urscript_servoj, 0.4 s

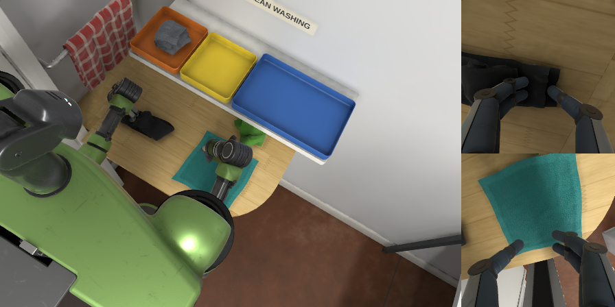R joints -6 -8 126 39 -101 121, 400 -119 148, 0 0 -100, -21 -98 0, 45, tips 0 -32 146, 12 30 147, -12 30 147. L joints 8 -4 101 -35 -95 -95, 430 320 20, 1 -8 -100, -11 99 -8, 30, tips 0 24 145, 12 -24 147, -12 -24 147. Torso joints 678. Base. Camera 15 -260 1284, 37 9 -93, 50 -86 11
servoj([-0.1054, -0.1380, 2.2006, 0.6728, -1.7551, 2.1199]) # right
rq_move(165) # right
set_thumb([0.000, -0.032, 0.146]) # right
set_index([0.012, 0.030, 0.147]) # right
set_middle([-0.012, 0.030, 0.147]) # right
servoj([0.1330, -0.0641, 1.7606, -0.6178, -1.6635, -1.6580]) # left
rq_move(194) # left
set_thumb([0.000, 0.024, 0.145]) # left
set_index([0.012, -0.024, 0.147]) # left
set_middle([-0.012, -0.024, 0.147]) # left
set_torso([0.678])
set_base([0.000, 0.000, 0.0000])

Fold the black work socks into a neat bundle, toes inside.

servoj([-0.1055, -0.1364, 2.1996, 0.6728, -1.7559, 2.1206]) # right
servoj([0.1252, -0.0624, 1.7492, -0.6156, -1.6606, -1.6473]) # left
rq_move(208) # left
set_thumb([0.000, 0.022, 0.145]) # left
set_index([0.012, -0.021, 0.147]) # left
set_middle([-0.012, -0.021, 0.147]) # left
set_base([0.000, 0.000, -0.0001])
